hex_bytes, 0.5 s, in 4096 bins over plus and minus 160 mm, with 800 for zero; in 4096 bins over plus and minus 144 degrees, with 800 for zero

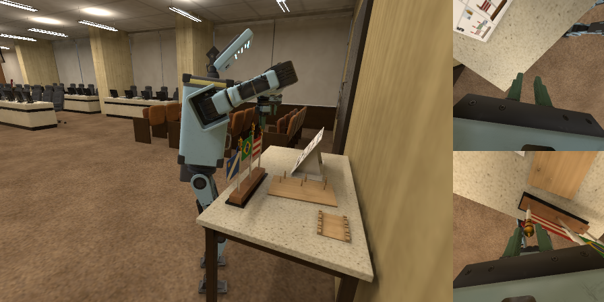R 215 245 1250, 1 100 0, 20 0 -98, 29. L 350 215 1615, 1 100 0, -100 1 -9, 24. Base. Camera 568, 1 31 95, 100 -2 0

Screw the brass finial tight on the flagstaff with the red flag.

7FB8077FB7FD80647CBD2800800800800800800C8D800800800
